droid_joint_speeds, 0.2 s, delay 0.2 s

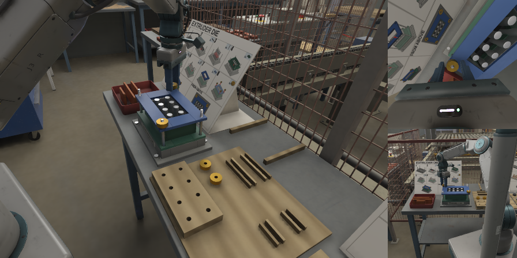R joints 20 44 47 81 -33 69 -78, 636 89 117, 0 0 -100, -94 -33 0, 39. Torso joints 502. Base. Camera 143 -404 427, 64 51 -57, 64 -76 3

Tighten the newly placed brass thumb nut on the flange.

[0.17, 0.20, 0.40, -0.02, -0.33, 0.19, -2.04, 0.65, 0.000, 0.000, 0.000, 0.00]
